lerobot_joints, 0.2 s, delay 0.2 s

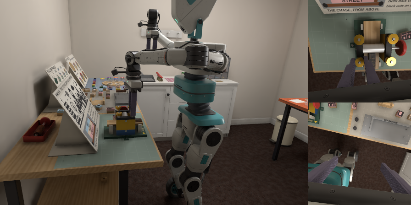R joints 138 56 -90 125 -44 106 -105, 262 -216 1196, 0 0 -100, 0 -100 0, 128. L joints 102 44 -104 102 97 -82 59, 467 204 969, 0 0 -100, 5 -100 0, 25. Torso joints 396. Base. Camera 654 1122 1327, -29 -91 -31, -96 29 5
{"right_j1.pos": 137.9, "right_j2.pos": 56.5, "right_j3.pos": -89.8, "right_j4.pos": 125.1, "right_j5.pos": -44.1, "right_j6.pos": 105.7, "right_j7.pos": -104.5, "right_grip.pos": 100, "left_j1.pos": 101.6, "left_j2.pos": 43.7, "left_j3.pos": -103.8, "left_j4.pos": 101.6, "left_j5.pos": 96.9, "left_j6.pos": -82.5, "left_j7.pos": 59.0, "left_grip.pos": 19, "t1.pos": 395.9, "forward.pos": 0.0, "left.pos": 0.0, "turn_left.pos": 0.0}

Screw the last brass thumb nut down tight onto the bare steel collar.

{"right_j1.pos": 137.9, "right_j2.pos": 56.4, "right_j3.pos": -89.8, "right_j4.pos": 125.1, "right_j5.pos": -44.0, "right_j6.pos": 105.7, "right_j7.pos": -104.5, "right_grip.pos": 100, "left_j1.pos": 100.5, "left_j2.pos": 43.8, "left_j3.pos": -102.4, "left_j4.pos": 101.5, "left_j5.pos": 96.3, "left_j6.pos": -84.0, "left_j7.pos": 4.5, "left_grip.pos": 0, "t1.pos": 395.5, "forward.pos": 0.0, "left.pos": 0.0, "turn_left.pos": 0.0}
